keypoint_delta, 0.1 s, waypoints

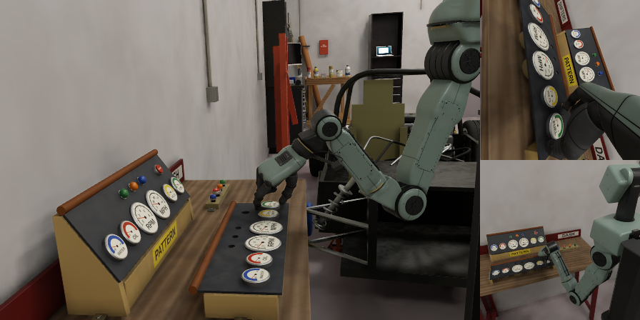R 67 378 1094, -21 88 42, -89 0 -45, 38, tips 19 17 149, 19 96 150, 8 53 79, -13 51 70. Base. Camera 450, -1 23 97, 100 5 0

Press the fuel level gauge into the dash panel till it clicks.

R500499500505500502497500498t500499500i500501500m500499508r500499507 B500500500
